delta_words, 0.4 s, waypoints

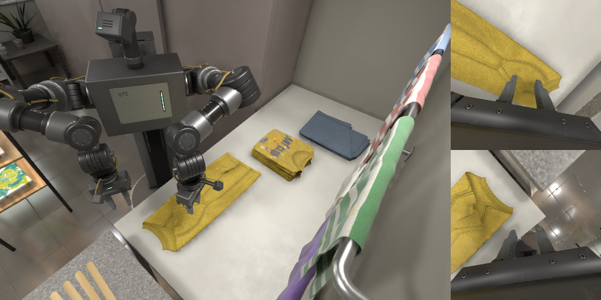R -321 714 429, 9 99 -9, -94 5 -34, 38. L -79 716 429, 1 100 -2, -39 -2 -92, 36. Base. Camera 1649, 3 72 70, 100 -4 0

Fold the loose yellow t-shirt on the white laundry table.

R right 48 down 44 near 15 tipnear 7 ccw 28 tipright 4 L left 62 down 41 near 101 tipaway 3 cw 16 tipright 1 B500500500
